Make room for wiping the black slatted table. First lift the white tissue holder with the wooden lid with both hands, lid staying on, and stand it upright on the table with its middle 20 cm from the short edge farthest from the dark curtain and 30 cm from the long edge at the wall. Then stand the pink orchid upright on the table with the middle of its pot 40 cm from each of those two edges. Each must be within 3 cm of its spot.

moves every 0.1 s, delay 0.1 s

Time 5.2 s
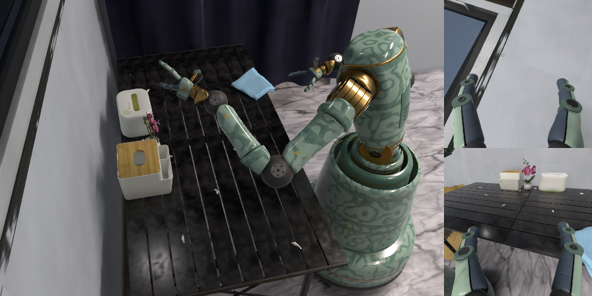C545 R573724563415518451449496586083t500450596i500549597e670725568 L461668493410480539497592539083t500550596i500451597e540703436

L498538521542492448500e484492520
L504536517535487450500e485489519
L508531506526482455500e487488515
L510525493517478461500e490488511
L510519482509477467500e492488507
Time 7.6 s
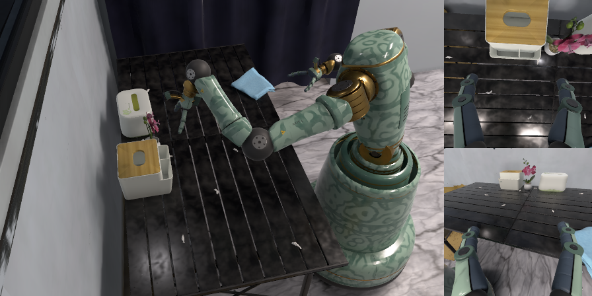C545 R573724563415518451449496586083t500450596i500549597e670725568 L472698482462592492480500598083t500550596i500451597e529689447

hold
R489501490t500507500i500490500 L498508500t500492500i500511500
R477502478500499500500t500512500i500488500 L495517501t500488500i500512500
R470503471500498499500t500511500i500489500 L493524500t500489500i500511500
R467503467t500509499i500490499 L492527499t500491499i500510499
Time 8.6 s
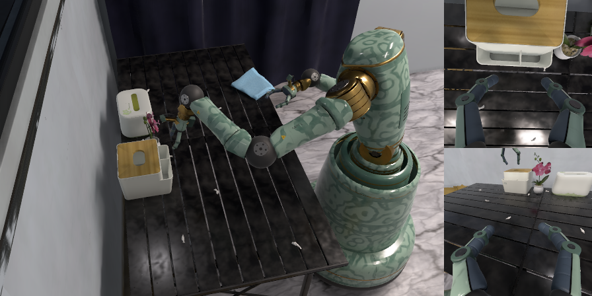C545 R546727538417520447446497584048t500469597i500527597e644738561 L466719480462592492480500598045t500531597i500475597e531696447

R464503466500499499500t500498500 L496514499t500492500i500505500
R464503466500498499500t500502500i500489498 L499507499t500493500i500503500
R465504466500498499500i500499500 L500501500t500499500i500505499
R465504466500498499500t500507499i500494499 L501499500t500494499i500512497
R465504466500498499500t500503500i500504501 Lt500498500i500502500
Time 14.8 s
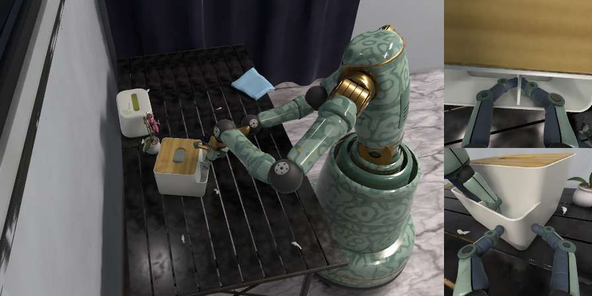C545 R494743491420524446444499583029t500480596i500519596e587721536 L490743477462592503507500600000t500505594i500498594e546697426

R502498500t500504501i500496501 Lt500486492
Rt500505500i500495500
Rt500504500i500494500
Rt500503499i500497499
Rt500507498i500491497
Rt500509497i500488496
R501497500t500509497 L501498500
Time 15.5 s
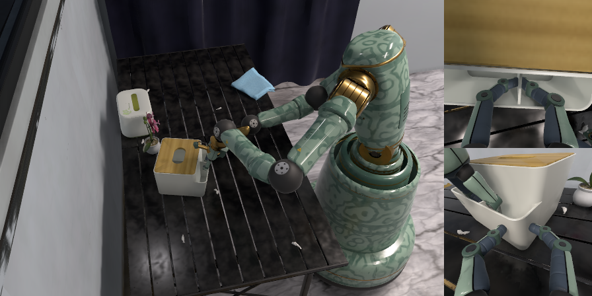C545 R494743491420524446444499583023t500483597i500516597e587721536 L490743477461592503507500600000t500505595i500498594e546697426

R501493499 L501495500
R502487499 L502490500t500483488i500524481
R503481498 L503483499t500480485i500527475
R504477497e501501501 L504478498t500478482i500530470e498486496
R505473495e500501504 L505474496t500476478i500532464
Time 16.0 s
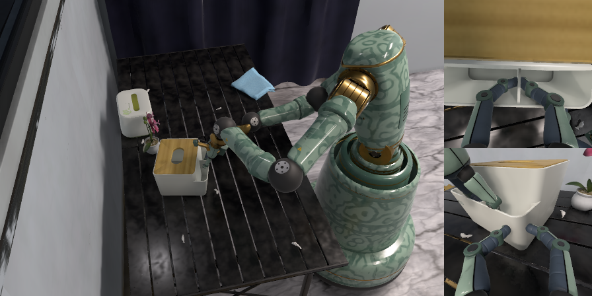C545 R494739491420524446444499583016t500487595i500513596e588722536 L490739476462592503507500600000t500505594i500497594e546695425

R506471493e500500503 L507472495t500474475i500533458
R507473492e500500501 L508474494t500473474i500533456
R507477492e499499500 L508478494t500474474i500533455
R505486495e499498500 L506487496
L503495499
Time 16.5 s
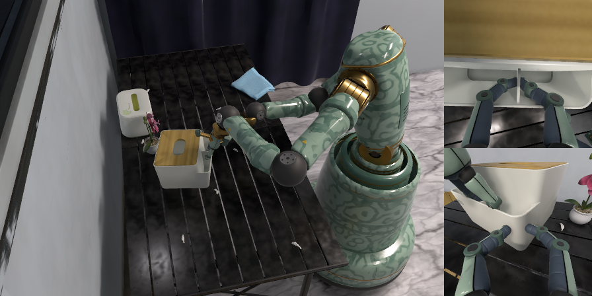C545 R497726488420524446444499583015t500487595i500513596e589723537 L492726473462592503507500600000t500504594i500497594e546683421

hold
hold
Re496497505
Re491494514
R501498499e489490519
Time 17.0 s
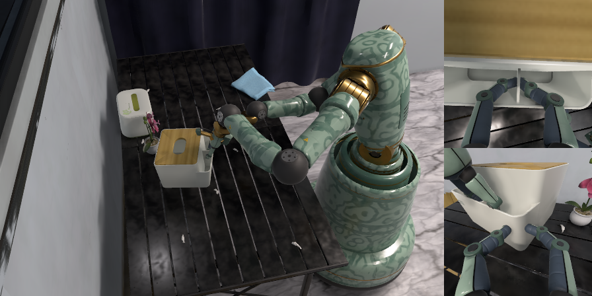C545 R497725488420524446444500583014t500487595i500512596e589723538 L493725473462592503507500600000t500504594i500497594e547682420

Re488488518
Re488487517
R502498498e489487514 L503498499
R508498491499498500500e494493507 L510498491500499501500
R516498482499496500500e500500499 L518498483499497501500
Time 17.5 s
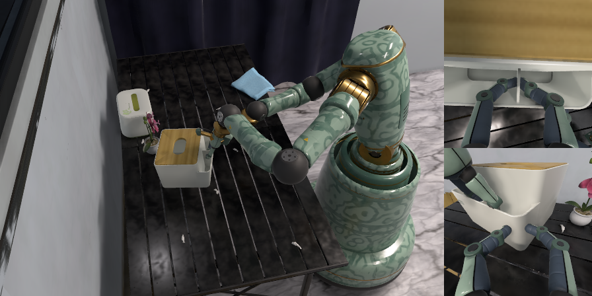C545 R497725488419524446444499583014t500488595i500513596e584718547 L493725472462592503507500600000t500504594i500497594e547681420

R522498475500495501500e504506492 L525498476499496501500
R525499470500494501500e506508488 L529499471500495501500
R528501467500494500500e507508486 L532501468500494500500
R529504466500494500500 L533504467500494500500e523470498
R528508466500494500500 L533507467500494501500e529492488
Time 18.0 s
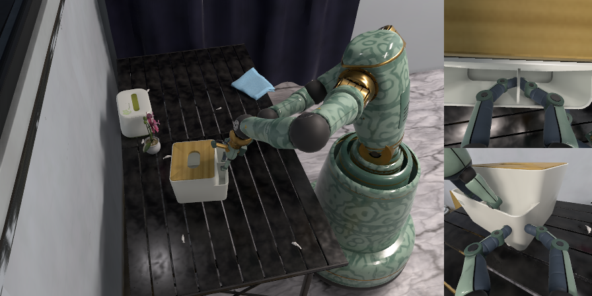C545 R509725474425524439437500578013t500488595i500512596e587721544 L506726459462592499498500600000t500504594i500497594e555650418

R528511467500494500500 L532510468500494501500e533508481
R526514469500494500500 L529514471500495501500t500474475i500533454e531515481
R523518472500495500500 L526518474499496501500e527518484
R517522480500497500500 L519522482e518523487
R510524488 L512524490e509526490
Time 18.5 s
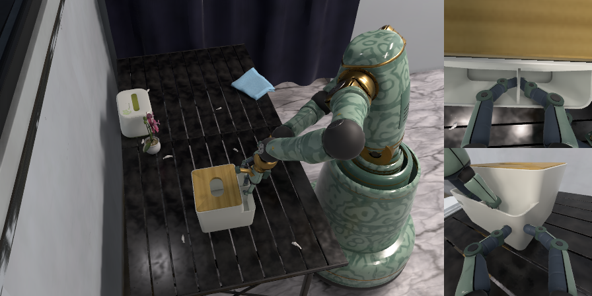C545 R523733457432524431429500570012t500488595i500511596e593726535 L522733441462592495487500599000t500504594i500497594e572651410

R506521492 L507521495e503523493
R504515495 L504515498e500517496
R503507498t500500501i500499499e498498499 L502507500e499510498
R502501500t500493501i500507501e496498502 L501502501500501500500
Rt500488501i500512501e498498501
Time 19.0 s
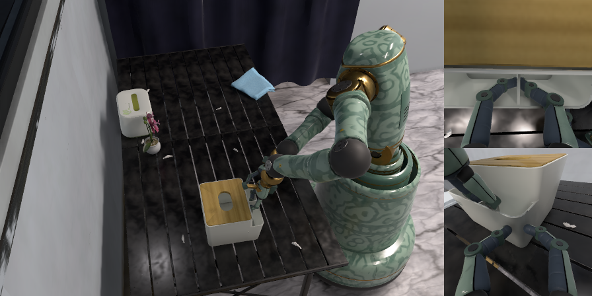C545 R526742454432524431428500570012t500488595i500511595e597728531 L525743438462592495486500599000t500504594i500497594e575660407

Rt500488501i500513502
Rt500493501i500509501
hold
hold
hold
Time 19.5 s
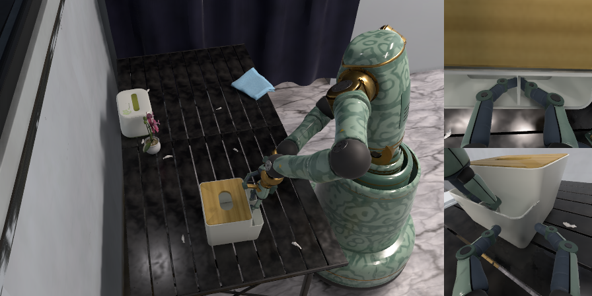C545 R526742454432524430428500570037t500476597i500524597e596728532 L525743438462592495487500599000t500504594i500497594e575661407

R500499500
hold
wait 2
R508494512501501499500t500497500i500503500 Lt500485490i500524481
R516490525502502497500 L500499500t500501500i500501500e500504500
R521487534503504495500i500503500 L499499500t500502500i500498500e502506499
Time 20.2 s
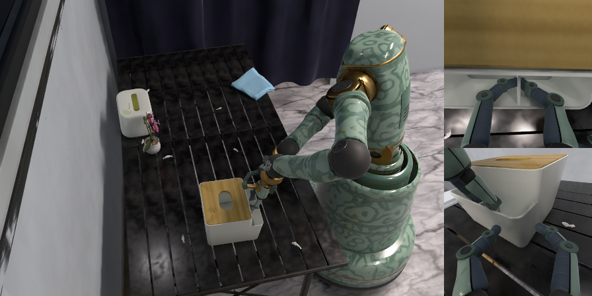C545 R527742455432525431429500570038t500475597i500524597e597729534 L525743438462592495487500599000t500504594i500497594e575661407

R522485539503505494500 L499497500t500503500i500496500e504505498
R519485542504506493500 L500486500t500506501i500492501e512502497
R515486544505507492500 L500472501t500504501i500495501e517496498
R511487546505508491500 L498460503t500516502i500484502e516489500
R509488547505509491500 L494455507500502500500t500526502i500474502e511488501
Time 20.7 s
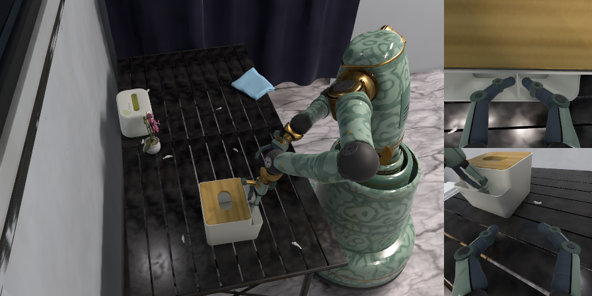C545 R537735477429538441437503577043t500473597i500527597e604733552 L524737438462592495487500599009t500510595i500491595e580661406

R508488546505509491500 L484461517500506501500t500528501i500470501
R508489546506509490500 L474471526500509501500t500520500
R508489546506508490500 L467483532500510501500
R508488546506508491500 L465493534500512501500
R507488547506509490500 L464498535500513501500
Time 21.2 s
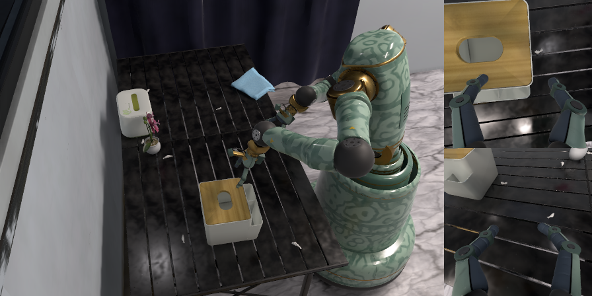C545 R542729503430557457451505587043t500473597i500527597e607730567 L513719449461592500499500600069t500540597i500461597e574661407

R507488547505509490500e501487526 L464499536500512502500
R508489546505509490500e502485527 L465502536501511505500
R508489546506508491500e503484525 L467504535502510508500
R507489544506508491500e504484523 L471507533503506512500
R507489542505508491500e504485521 L475509530504503516500
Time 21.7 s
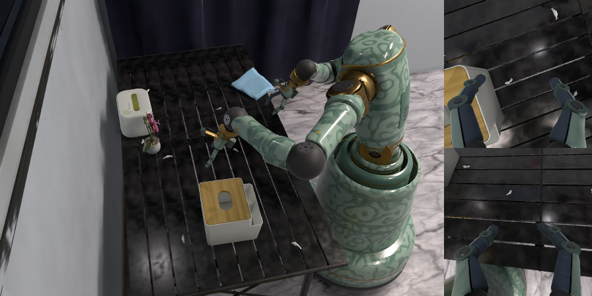C545 R546723529436573475467503594043t500473597i500527597e609723581 L493720469456589510521499598072t500541597i500459597e552671416

R506491535504507493500e504487517 L478510527504502518500
R505493526503505495500 L480511526504502518500
R503496515502503497500 L480511525505502517500
L480511525505502517500
L481512523504502516500
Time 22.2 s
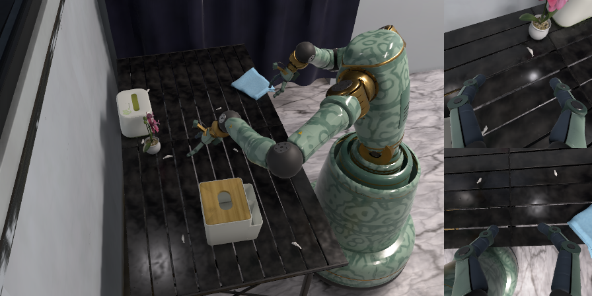C545 R548720546444582487478500598043t500473597i500527597e611717589 L480726484431570519526499597072t500541597i500459597e542680424

L482512521504502516500e490525518
L481514520504503516500e497539518
L479518517505502517500e505552521
L479521514505501517500e511556525
R501499500 L480522513504501517500e515555530
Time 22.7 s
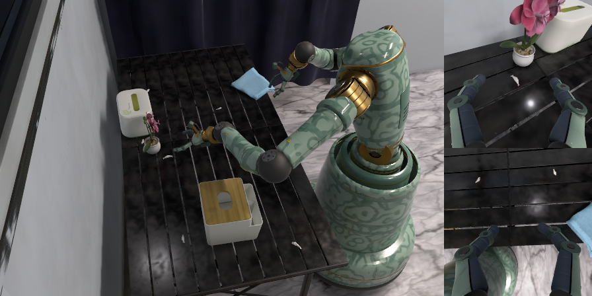C545 R548720546444582488478500598043t500473597i500527597e611717589 L468734496414544528530498595072t500541597i500459597e540698434

L483519511503501514500e516548533
L486514509503501511500e515539533
L492508505502501507500e510524524
L498503502e504509511
Le500502504
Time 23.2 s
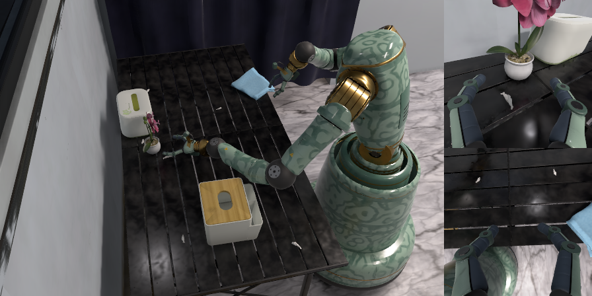C545 R548720546444582488478500598043t500473597i500527597e611717589 L460744501408522531532499595072t500541597i500459597e547720449

L501498500500500501500
hold
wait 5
L501498500
hold
hold
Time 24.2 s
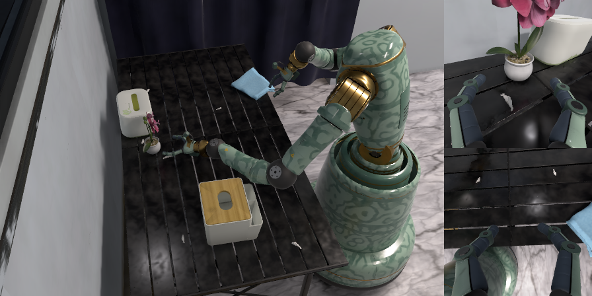C545 R548720546444582488478500598043t500473597i500527597e611717589 L459743501407521531532500595072t500541597i500459597e548721449

L489501504
L477504508t500498500i500501501e491505534
L473505510t500494500i500510501e490505544
L473505509t500495500i500505500e488499546
L477504508i500506500
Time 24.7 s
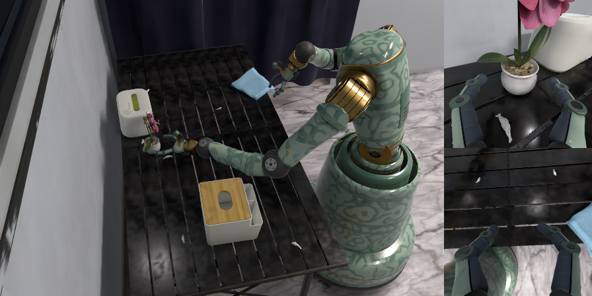C545 R548720546444582488478500598043t500473597i500527597e611717589 L449746505407521531532500595064t500538597i500463597e545722460

L484503507t500491500i500514499
L493501504t500501500i500503500
Lt500501500i500496500
hold
Lt500497500i500504500
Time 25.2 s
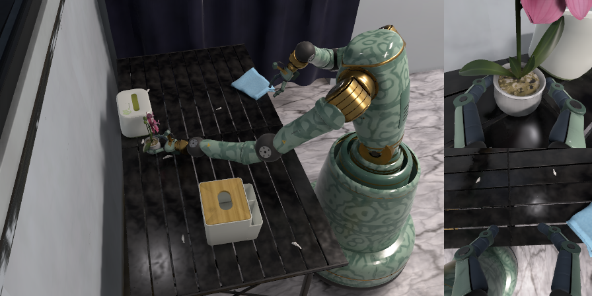C545 R548720546444582488478500598043t500473597i500527597e611717589 L443748507407521532532500595057t500536597i500468597e541720474

Lt500494500i500504500
Lt500493500i500503500
Li500504499
Lt500498499
Li500504500
Lt500499500i500505500
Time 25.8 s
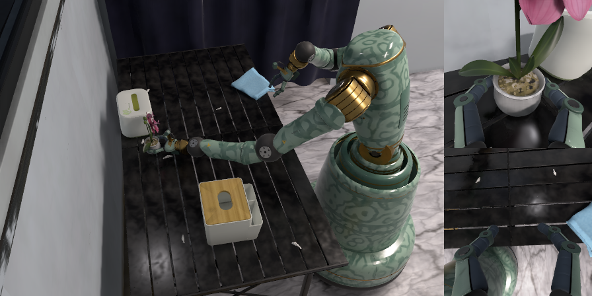C545 R548720546444582488478500598043t500473597i500527597e611717589 L443748507407521532532500595046t500529596i500472597e541720474

Li500505500
Lt500496500i500507499
Lt500488499i500516497
Lt500481496i500524493
Li500525492
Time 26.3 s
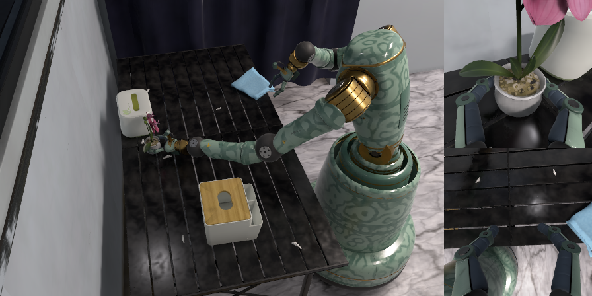C545 R548720546444582488478500598043t500473597i500527597e611717589 L443748507407521531532500595043t500528597i500475597e541720474

Lt500480495i500526491
L501495499i500527491
L502490499
L504485498
L507481498e501501481
L512478497
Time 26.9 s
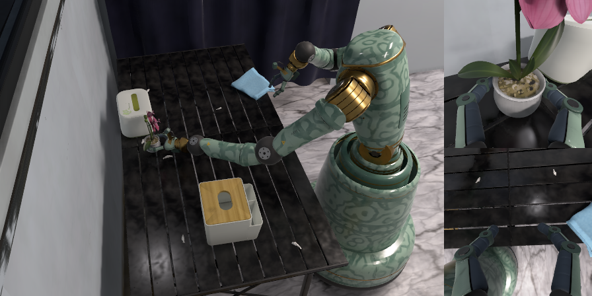C545 R548720546444582488478500598043t500473597i500527597e611717589 L444744507407521531532500595041t500527596i500475597e540719469

L514479497
L510487498
L504494500
hold
hold
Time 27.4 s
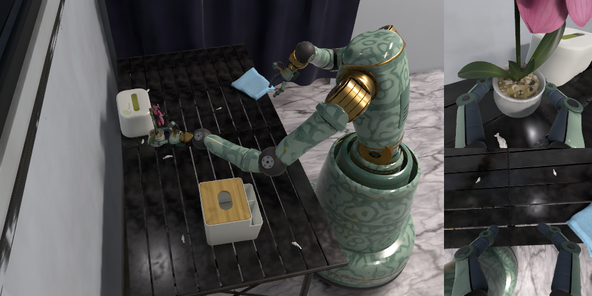C545 R548720546444582488478500598043t500473597i500527597e611717589 L448737506407521531532500595041t500527596i500475597e542720460

L514499496
L528499493
L537498491500501500500e526515478
L543498489e532516478
L548499488e535513475
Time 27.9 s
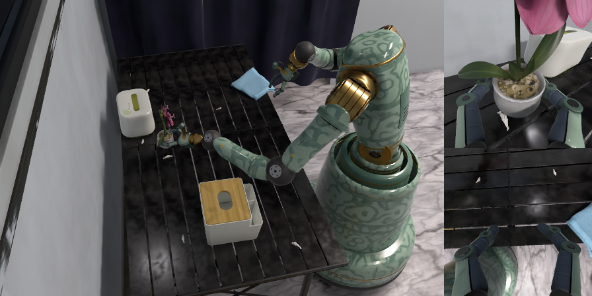C545 R548720546444582488478500598043t500473597i500527597e611717589 L458737503408521532533500595041t500527596i500475597e549724453

L551499488500501501500e536508473
L552498488e538505474
L552498487500501500500e540504477
L551499487500502500500e542502480
L551499488e545500483
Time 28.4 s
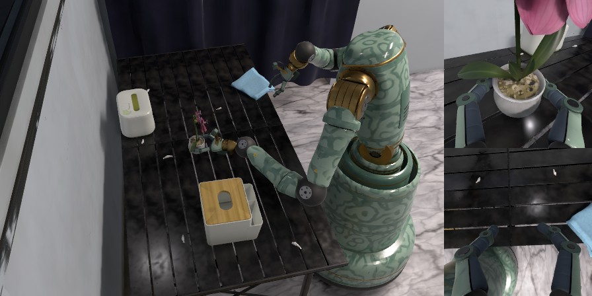C545 R548720546444582488478500598043t500473597i500527597e611717589 L486737496408521533534500594041t500527596i500475597e571728438

L552499488500501500500e552500490
L552500487500501500500
L548502487
L543506489500501500500
L531514493
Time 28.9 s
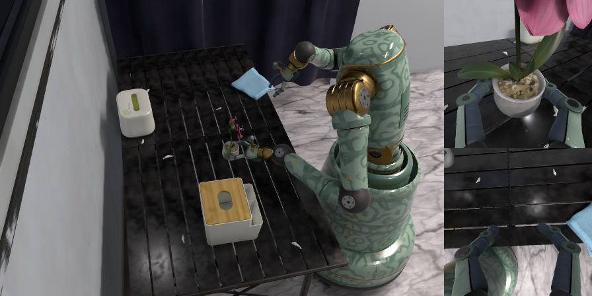C545 R548720546444582488478500598043t500473597i500527597e611717589 L513737489409521535536500593041t500527596i500475597e600727432

L518521496
L510521498
L506516498
L503508499
hold
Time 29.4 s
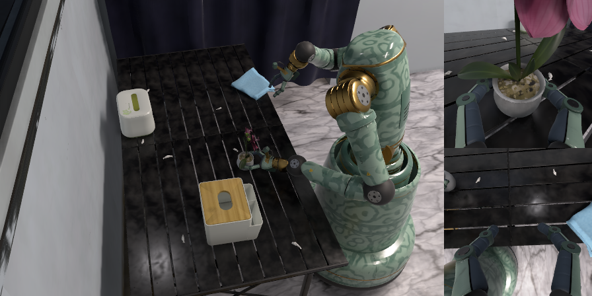C545 R548720546444582487478500598043t500473597i500527597e611717589 L523746486409521536537500593041t500527596i500475597e616726439

hold
hold
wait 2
L500500500
hold
hold
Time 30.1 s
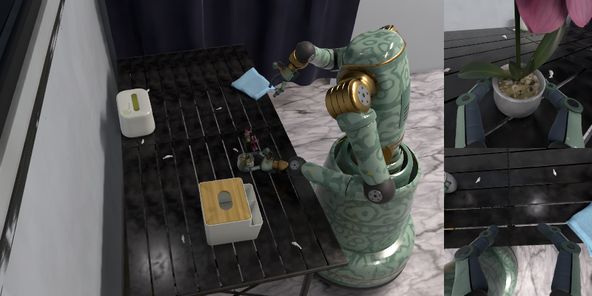C545 R548720546444582488478500598043t500473597i500527597e611717589 L523747487409521536537500593041t500527596i500475597e616726439

hold
Lt500490498i500514497
Lt500501500i500501500
Lt500502500i500498500
Lt500504500i500496500
Lt500505500i500493500
Lt500505500
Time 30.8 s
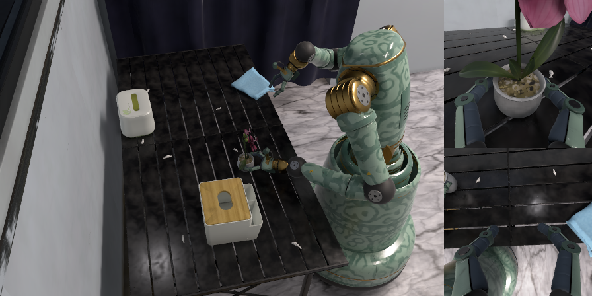C545 R548720546444582488478500598043t500473597i500527597e611717589 L523747487409521536537500593046t500530596i500473597e616726439

Lt500502500i500496500
hold
L505498497t500506500i500493500
L514497494
L524493491500501500500
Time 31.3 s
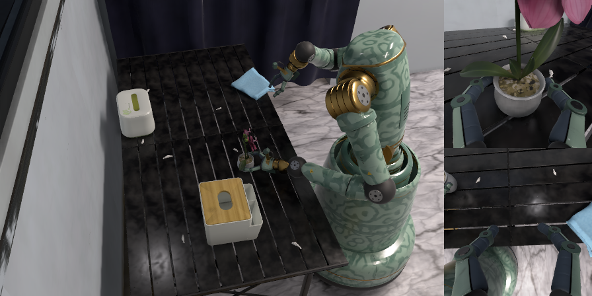C545 R548720546444582488478500598043t500473597i500527597e611717589 L524747486409521536537500593057t500534596i500466597e617726439

L532488488500503500500
L534483486500507501500
L533477486500511501500
L530476487500511500500
L525479490500510500500
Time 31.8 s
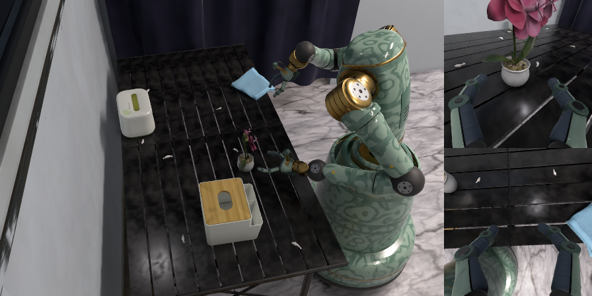C545 R548720546444582487478500598043t500473597i500527597e611717589 L540740480413521545546500589068t500540596i500461597e632711435

L517485494501508500500
L508493497
hold
hold
hold
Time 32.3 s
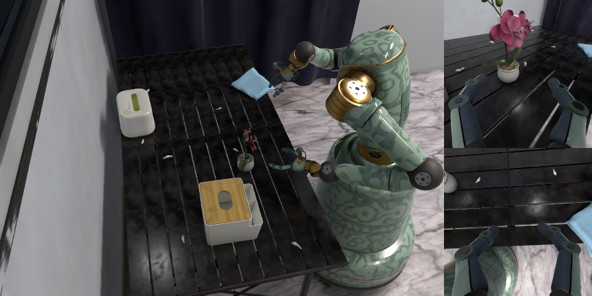C545 R548720546444582487478500598043t500473597i500527597e611717589 L548733477419521554556500583068t500540596i500461597e636700430

hold
hold
L500500499
hold
L501500500
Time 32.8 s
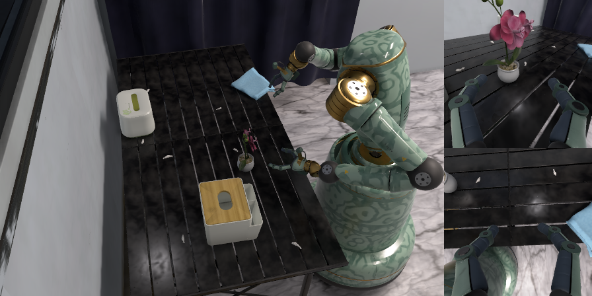C545 R548720546444582487478500598043t500473597i500527597e611717589 L548733477419521554555500583068t500540596i500461597e636700430

L501500500
